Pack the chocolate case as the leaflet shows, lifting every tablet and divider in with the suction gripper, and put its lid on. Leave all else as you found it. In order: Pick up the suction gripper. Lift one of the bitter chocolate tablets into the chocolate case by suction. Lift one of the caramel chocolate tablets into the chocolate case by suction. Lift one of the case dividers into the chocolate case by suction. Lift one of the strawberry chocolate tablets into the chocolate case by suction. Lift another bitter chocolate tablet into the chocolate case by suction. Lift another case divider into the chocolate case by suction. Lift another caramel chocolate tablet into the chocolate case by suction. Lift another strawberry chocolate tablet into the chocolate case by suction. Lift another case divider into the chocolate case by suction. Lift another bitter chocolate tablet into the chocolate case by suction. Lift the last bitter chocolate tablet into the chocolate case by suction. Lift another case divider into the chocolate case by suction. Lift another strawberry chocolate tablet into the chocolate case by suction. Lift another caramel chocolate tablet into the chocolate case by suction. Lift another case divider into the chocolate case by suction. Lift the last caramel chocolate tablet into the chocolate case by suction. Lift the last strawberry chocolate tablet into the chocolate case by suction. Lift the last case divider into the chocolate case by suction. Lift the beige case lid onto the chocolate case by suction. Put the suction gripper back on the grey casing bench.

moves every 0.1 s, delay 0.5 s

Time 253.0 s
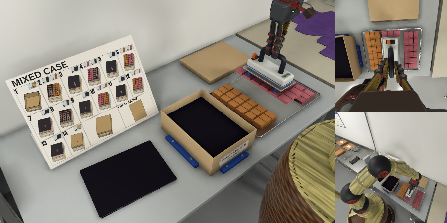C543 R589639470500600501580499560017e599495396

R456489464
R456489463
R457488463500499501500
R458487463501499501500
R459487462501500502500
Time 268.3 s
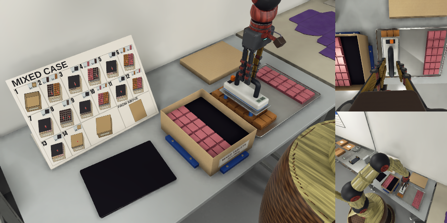C543 R571656461499600501579500562032e589502401

R487508502
R494509498
R497506497501500501500
R496502496
R494501494
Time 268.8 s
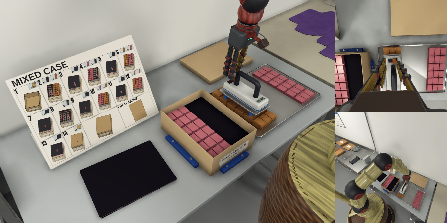C543 R559660473493599509579500562032e585507406

R493501494
R496498496
R499493498
R507490503
R516489506
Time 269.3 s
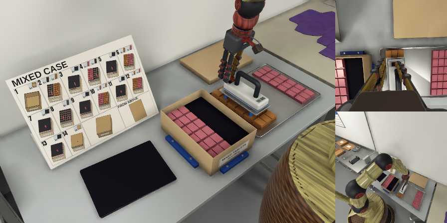C543 R556662472492599511579500562032e583509407

R524490500498500499500
R526490489496500497500
R525490478495500496500
R524491472494500495500
R520493473494500495500
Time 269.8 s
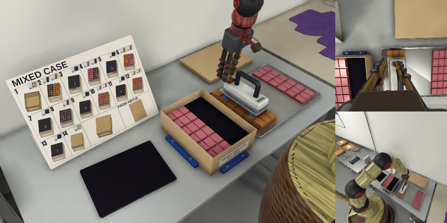C543 R556660472492599511579500562032e583508405

R515494479495500496500
R508496488497500497500
R504498495
R501499498
hold
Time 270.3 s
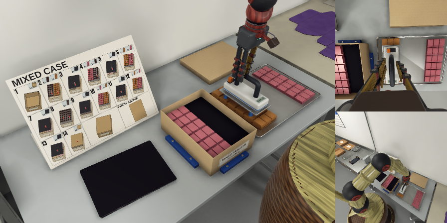C543 R569656463497600503579500562032e589503402

hold
R500498498500500500477
hold
R500499499
hold
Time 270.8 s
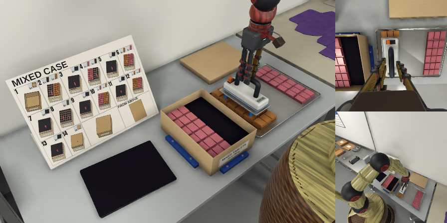C543 R571656461500600500579500562032e589502401

hold
hold
hold
hold
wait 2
R501496498
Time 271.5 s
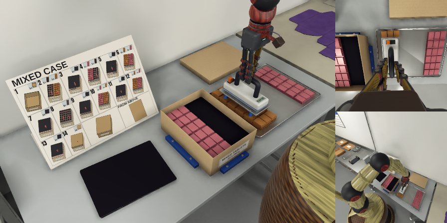C543 R571656461500600500579500562018e589502401

R501488498
R500476499
R498459499
R493449493
R484450482501501501500
R475459471502501501500
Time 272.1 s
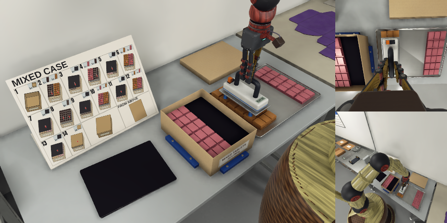C543 R571656460500600500579500562017e589501400

R467472464
R463481461501500501500
R462488460501501502500
R464491461
R467494462501501502500
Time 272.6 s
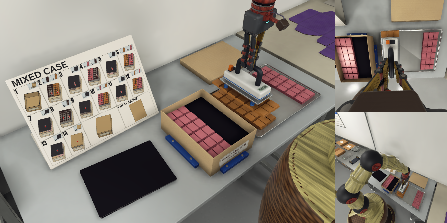C543 R567637456499600501579500561017e591490385

R472496466501500502500
R480499476501500502500
R489501485501500502500
R496501494
hold
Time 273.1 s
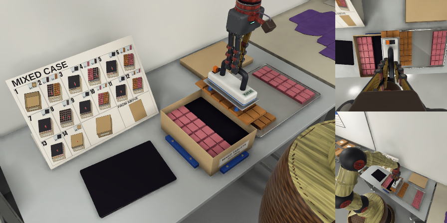C543 R551630439498600504580499560017e588486372

hold
R501497500
hold
hold
hold
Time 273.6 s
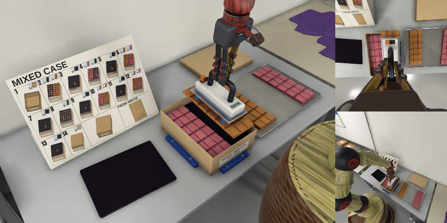C543 R542631428495600506580500560017e587485367

hold
hold
R503496500
hold
hold
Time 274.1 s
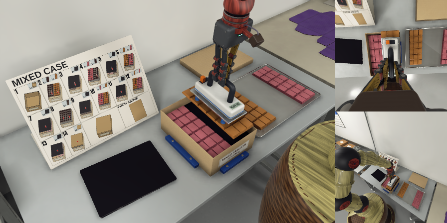C543 R541632428496600506580500560017e587485367

hold
R502501500
R503505500
R504507500
R504505500500500500500
R506503499
R507502498
R505505499498500499500
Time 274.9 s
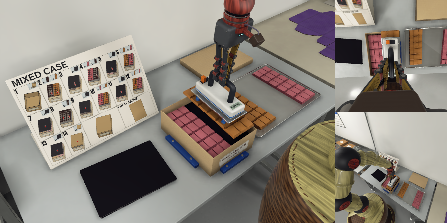C543 R542632428495600506580500560017e587485367

R501509502497500498500
R498514504496500496500
R498516504496500496500
R498513503
R499508501
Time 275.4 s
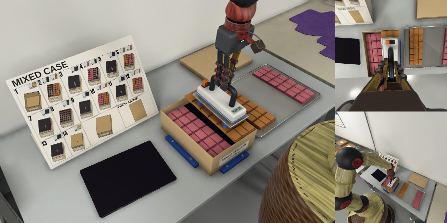C543 R544636428496600506580500560017e586486369

R501501500500500500500
R502498499
hold
hold
R501497500500500500500
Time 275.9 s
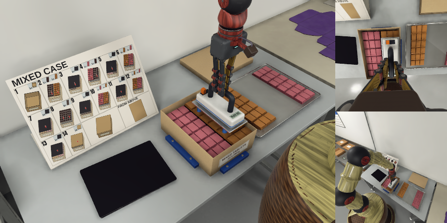C543 R542644430500600500580500560017e580491378

hold
hold
hold
hold
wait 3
R501496499500500500515
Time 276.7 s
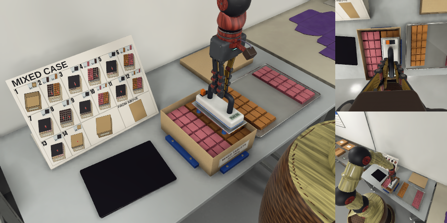C543 R542645430500600500580500560017e579492379

R501498499
hold
R502498500
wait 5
R496503507
R487508519
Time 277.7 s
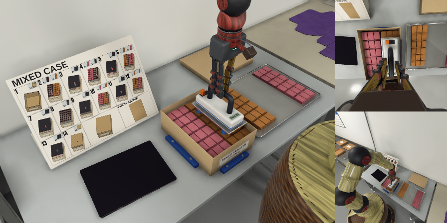C543 R542645430500600500580500560031e579492379

R478514530
R475517535
R479516531
R486511524
R496505515
R504501508
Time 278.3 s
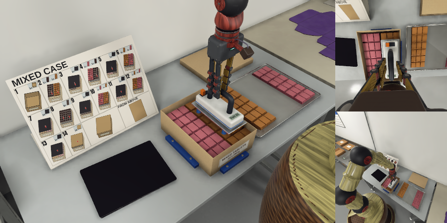C543 R539647434500600500580500560032e574496385

R508499505
R508499505
R504499503
R499498498
R498495490
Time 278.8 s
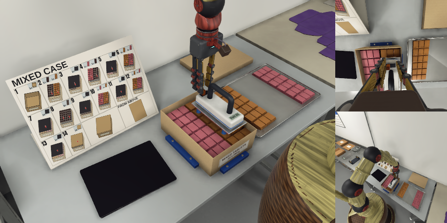C543 R530654447501600499580500560032e569503394

R501491483
R511486474
R521482465
R527480463
R525482467
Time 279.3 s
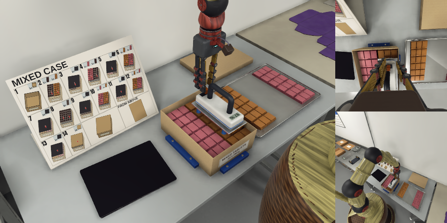C543 R532654448500600500580500560032e570503394

R518488478
hold
R502499499
hold
hold
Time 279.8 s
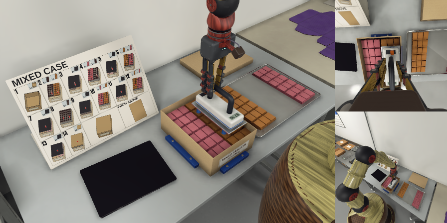C543 R538648435500600501580500560032e576495383

hold
hold
R502498499
R502498499
hold
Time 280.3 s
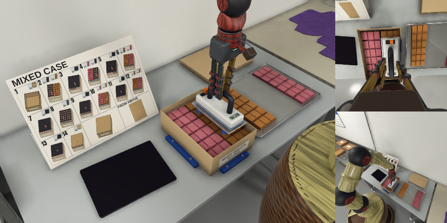C543 R542645430500600500580500560032e579492379

hold
R501499499500500500477
hold
hold
R502498500
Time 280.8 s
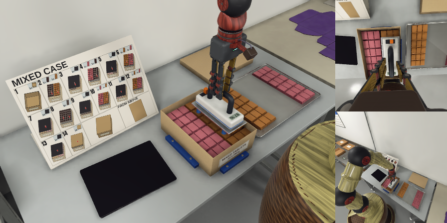C543 R542645429500600500580500560032e579492378

hold
hold
hold
hold
hold
hold
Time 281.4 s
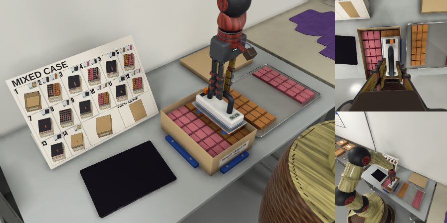C543 R542645429500600500580500560025e579492378

hold
R500492499
R498483497
R488473490500499501500
R476467478500497501500
